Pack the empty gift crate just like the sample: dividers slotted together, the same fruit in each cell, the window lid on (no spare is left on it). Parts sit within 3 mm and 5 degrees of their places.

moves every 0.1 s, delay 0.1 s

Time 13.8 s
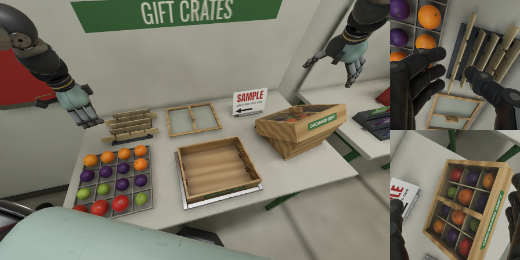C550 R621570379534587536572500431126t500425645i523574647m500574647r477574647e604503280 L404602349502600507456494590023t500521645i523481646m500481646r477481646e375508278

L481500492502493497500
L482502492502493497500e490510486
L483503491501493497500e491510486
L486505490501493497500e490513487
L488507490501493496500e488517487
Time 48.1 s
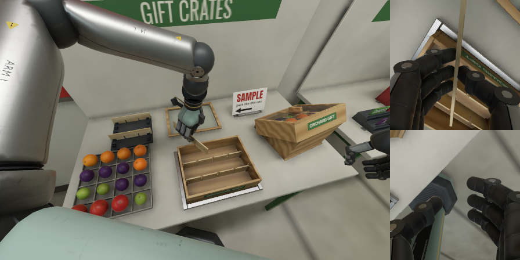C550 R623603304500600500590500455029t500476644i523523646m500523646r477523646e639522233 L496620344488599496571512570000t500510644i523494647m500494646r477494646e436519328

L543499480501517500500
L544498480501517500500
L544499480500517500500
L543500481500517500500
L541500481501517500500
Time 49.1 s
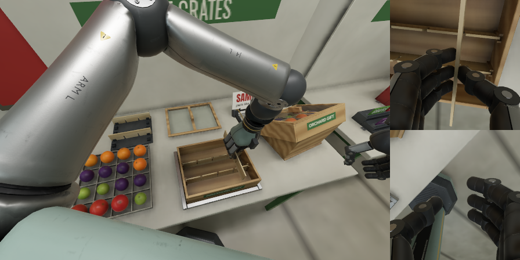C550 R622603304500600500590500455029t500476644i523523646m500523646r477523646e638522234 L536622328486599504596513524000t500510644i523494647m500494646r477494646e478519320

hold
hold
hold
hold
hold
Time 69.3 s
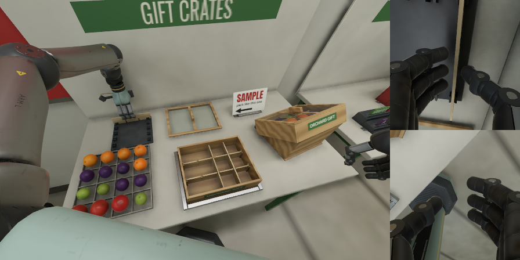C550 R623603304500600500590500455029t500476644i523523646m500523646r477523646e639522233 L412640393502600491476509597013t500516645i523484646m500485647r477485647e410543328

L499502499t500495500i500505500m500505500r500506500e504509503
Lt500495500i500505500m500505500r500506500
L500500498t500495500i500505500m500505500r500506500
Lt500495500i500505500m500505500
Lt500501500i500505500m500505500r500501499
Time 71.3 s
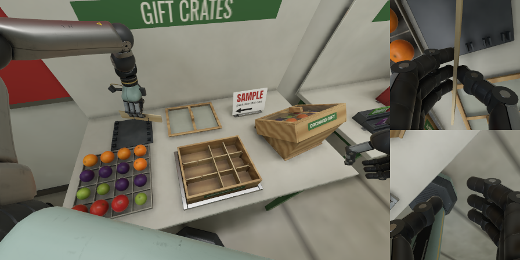C550 R623603304500600500590500455029t500476644i523523646m500523646r477523646e639522233 L437620373496600491519510598000t500509644i523492646m500493646r477494647e402526320

L535499470499518500500e510493503
L535500471499517500500
L534500471500517501500
L534499470500517501500
L534499471500517500500
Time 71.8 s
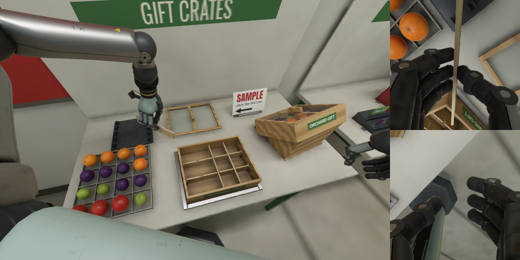C550 R623603304500600500590500455029t500476644i523523646m500523646r477523646e639522233 L457620357491599493550511586000t500509644i523492646m500493646r477494647e407522322

L535499470500517500500
L534499470500517500500e525492506
L534500470500517500500
L534500470500517500500
L534500470500518501500
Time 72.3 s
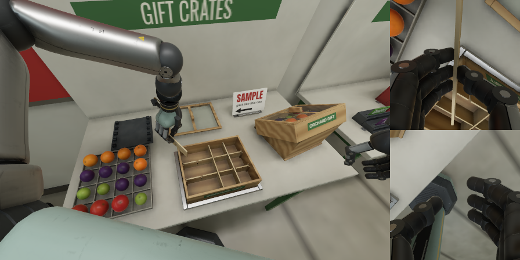C550 R623603304500600500590500455029t500476644i523523646m500523646r477523646e639522234 L476620342488599497575511565000t500509644i523492646m500493646r477494647e418519325

L534499470500518501500e536490503
L534499470500517500500e537488500
L533499470500517500500
L532499471501516500500
L529500474501515500500
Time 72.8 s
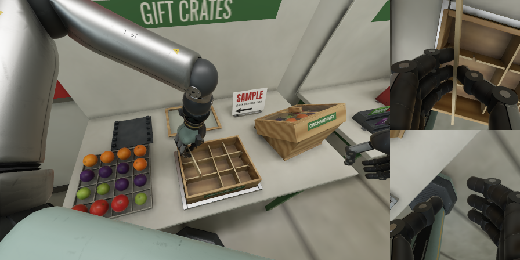C550 R623603304500600500590500455029t500476644i523523646m500523646r477523646e639522234 L495620326486599502592512537000t500509644i523492646m500493646r477494647e438514326

L521504481500511500500
L511506489500506499500
L504504495500503499500
hold
L499500499
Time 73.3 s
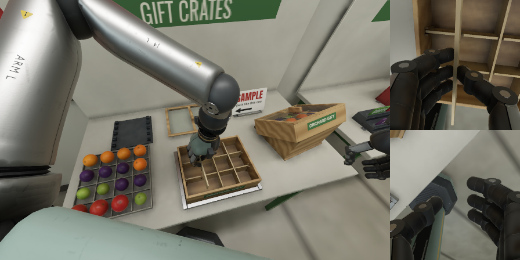C550 R622603304500600500590500455029t500476644i523523646m500523646r477523646e639522234 L503622319487599505596512523000t500509644i523492646m500493646r477494647e449514326

hold
hold
L498501500498501499500
L497503501497503498500
L497506500
L498508498
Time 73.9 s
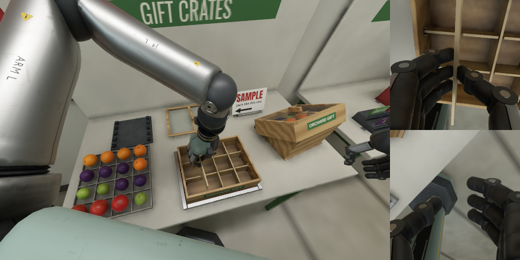C550 R622603304499600500590500455029t500476644i523523646m500523646r477523646e639522234 L503623320488599503597511521000t500509644i523492646m500493646r477494647e448516327

L500507496
L500506496
L499506499498500500500
L498507501495500499500
L498509502495500498500
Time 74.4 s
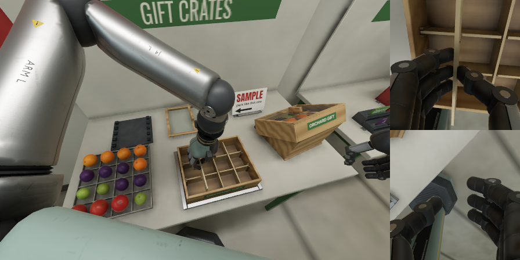C550 R622603304499600500590500455029t500476644i523523646m500523646r477523646e639522234 L503627319488599501597511521000t500509644i523492646m500493646r477494647e448518328

L498511502497500499500
L498512501
L499513500e505506502
L499515500
L499516500
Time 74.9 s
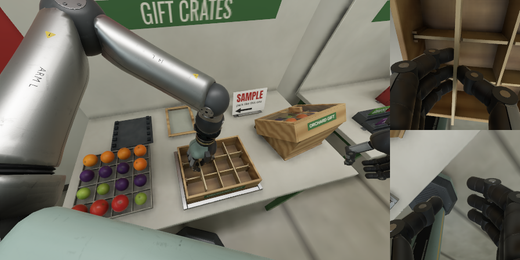C550 R623603304500600500590500456029t500476644i523523646m500523646r477523646e639522234 L503633320489599496597511520000t500509644i523492646m500493646r477494647e448523330

L499516499
L499515499
L499511499
L499507499
L499503500
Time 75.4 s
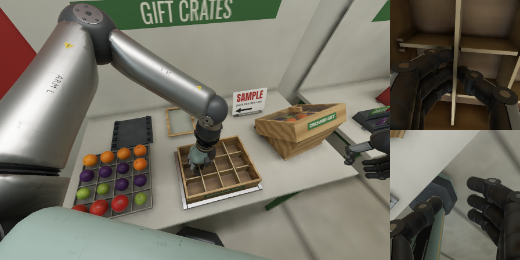C550 R622603304500600500590500455029t500476644i523523646m500523646r477523646e639522234 L503642320489599496597511520000t500509644i523492646m500493646r477494647e450528332

hold
hold
hold
R493494501 Lt500492497i500505498m500504498r500505498
R486489503 L499499499t500501500i500501500m500501500r500501500
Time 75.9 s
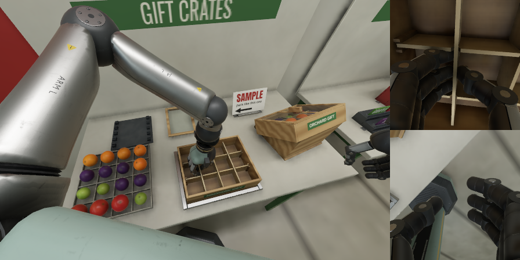C550 R622603304499600500589500455029t500476644i523523646m500523646r477523646e639522234 L503642320489599496597511520000t500509644i523492646m500493646r477494647e450529332

R479486505 Li500499500m500499500r500499500
R476484506
R475484506 L499499500t500500499i500499500m500499500r500499500
R476484506e489482512 L499497500t500501500i500498500m500499500r500499500
R476483507 L498490499t500505500i500494500m500495500r500494500
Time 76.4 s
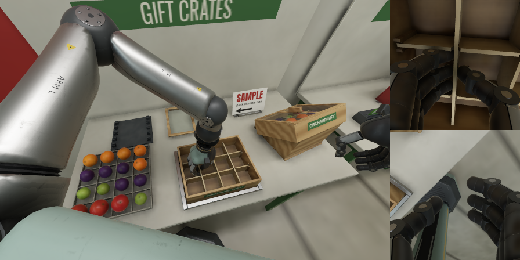C550 R611595307500600500590500456030t500476644i523523646m500523646r477523646e636516238 L503642320490599496597511520003t500511645i523491647m500491647r477492647e450529332

R475484507 L498480499t500509500i500490500m500492500r500490500
R475484507 L498468500t500511500i500485499m500489500r500488499
R476484506 L499460499t500512500i500487500m500488500r500488499
R479486505 L499457499t500512500i500489500m500488500r500488499
R484489503 L499460499t500513500i500490501m500488500r500488500e491474489
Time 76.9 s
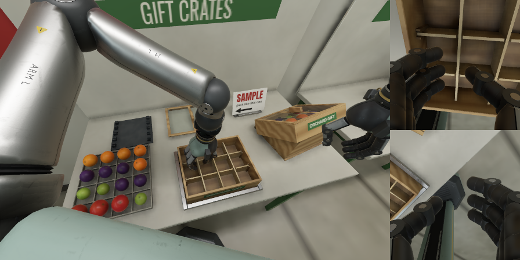C550 R598587311500600500590500456030t500476644i523523646m500523646r477523646e629507244 L503627320490599497597511520027t500523645i523476646m500479647r477479646e447521329

R491493502 L499468499t500513500i500490500m500488500r500488500e494479490
L499479499t500509500i500493500m500491500r500491500
L499489499
hold
hold
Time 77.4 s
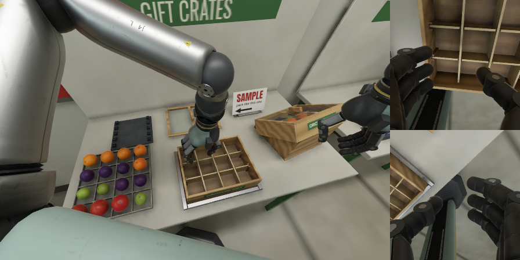C550 R595585312499600500590500456030t500476644i523523646m500523646r477523646e627505246 L503615320490599496597511520053t500536645i523465647m500465647r477465646e443512325

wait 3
R498499499
L498500499
hold
R498499499
hold
hold
B500498502
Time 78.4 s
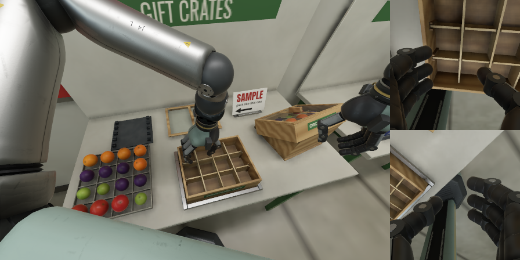C550 R595585312499600500590500456030t500476644i523523646m500523646r477523646e627505246 L503615320490599496597511520054t500537645i523465646m500465647r477465646e443512325

B500492510
B500484521
B501475533
B502468542
B502461552
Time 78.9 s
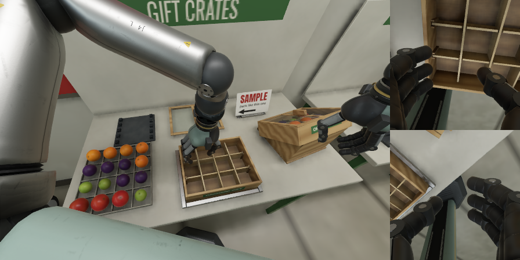C550 R596584312500600500590500456030t500476644i523523646m500523646r477523646e628505246 L503615320490599496597511520054t500537645i523465646m500465647r477465646e444512325

B502455559
B503449567
B504446572
B505443576
B505442577
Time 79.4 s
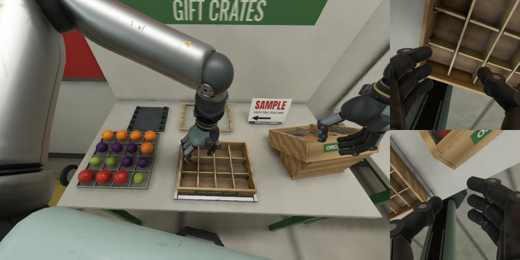C550 R595585313500600500590500456030t500476644i523523646m500523646r477523646e628505247 L503615320490599496597511520054t500537645i523465646m500465647r477465646e443512325

B505442577
B504443576
B504445573
B504448569
B503454562
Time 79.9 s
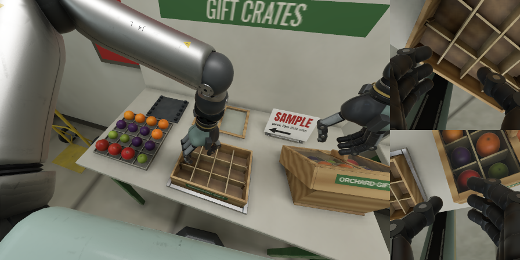C550 R595585313499600500590500456030t500476644i523523646m500523646r477523646e627505247 L503615320490599496597511520054t500537645i523465646m500465647r477465646e443512325

B502459556
B502465547
B501472537
B501480526
B500489515
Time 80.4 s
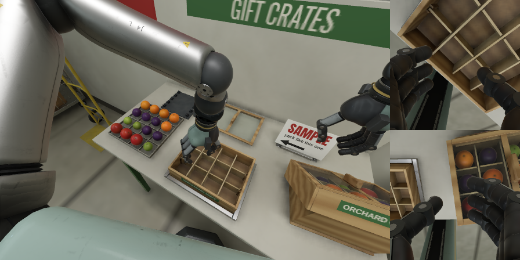C550 R595585312499600500590500456030t500476644i523523646m500523646r477523646e627505247 L502615320490599496597511520054t500537645i523465646m500465647r477465646e442512325

hold
hold
hold
hold
hold
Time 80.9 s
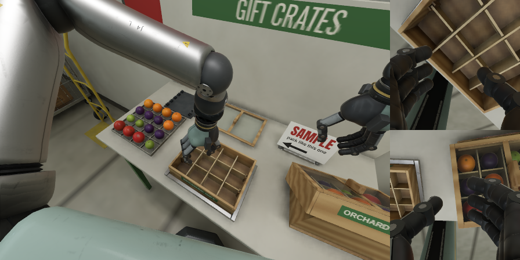C550 R595584312500600500590500456030t500476644i523523646m500523646r477523646e628505246 L503615320490599496597511520054t500537645i523465646m500465647r477465646e443512325

hold
hold
hold
L493500502500496500500t500501500i500499500m500499500r500499500
L487501506500492499500t500505500i500495500m500495500r500495500
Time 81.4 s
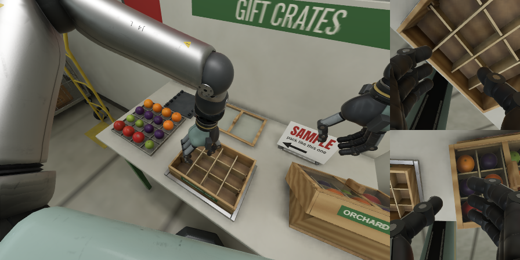C550 R595585312499600500590501456030t500476644i523523646m500523646r477523646e627505246 L503615320490599496597511520054t500537645i523465646m500465647r477465646e443512325

L480503510500488499500
L475504513501484499500
L473504514501482499500i500498500m500498500
L472503515501482499500
L472503515501482499500t500501500
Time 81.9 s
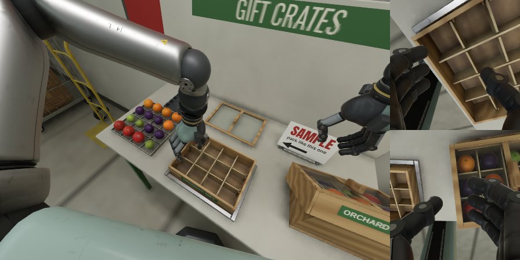C550 R595585312499600500590501456030t500476644i523523646m500523646r477523646e627505246 L493617326492600495590509544063t500541645i523460646m500460647r477460646e431515326

L473504514501482499500
L473504515501482499500e473506495
L472504515501482499500e474504493
L472503515501481499500e475507493
L473503514501481500500
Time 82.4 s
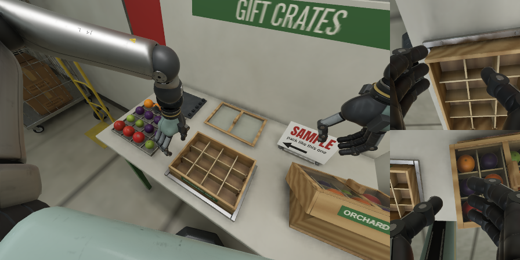C550 R595585312499600500590501456030t500476644i523523646m500523646r477523646e628505246 L478619334496600494570507572064t500542645i523460646m500460647r477460646e414519323

L473504514501482500500
L473504514501482500500
L472504515502482500500
L473504515502482500500
L473503514501482499500
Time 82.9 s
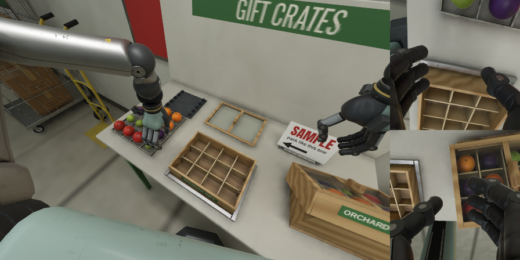C550 R595585312499600500590500456030t500476644i523523646m500523646r477523646e628505246 L463622343499600495540505591064t500542645i523460646m500460647r477460646e401524319

L473503514501482500500
L473504514502481500500e486505492
L473504515502481500500
L474503514501482500500
L473504514501482501500
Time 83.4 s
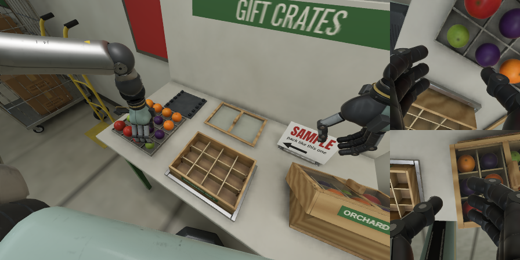C550 R595585312499600500590500456030t500476644i523523646m500523646r477523646e628505246 L449624351501600498506502600064t500542645i523460646m500460647r477460646e391528313

L473504514502482501500
L474504514502482500500
L475508513501483500500
L478513511501485501500
L486517507501490501500
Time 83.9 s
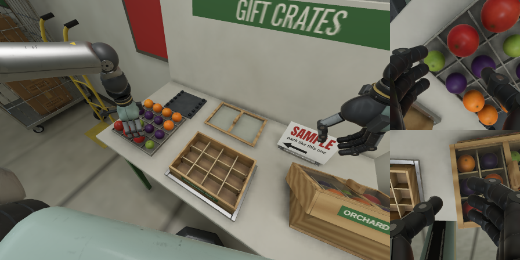C550 R595585312500600500590500456030t500476644i523523646m500523646r477523646e628505246 L435628359501600500472501596064t500542645i523460646m500460647r477460646e385533310

L495517503501496500500
L499511500
hold
hold
hold
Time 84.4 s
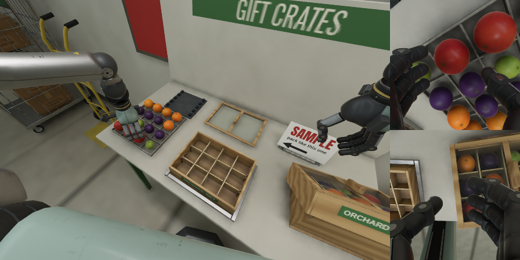C550 R595585312500600500590500456030t500476644i523523646m500523646r477523646e628505246 L431635361500600501463500593064t500542645i523460646m500460647r477460646e384536310

L500499499
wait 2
L501499499
Le505496503
hold
L500499499500499500500
hold
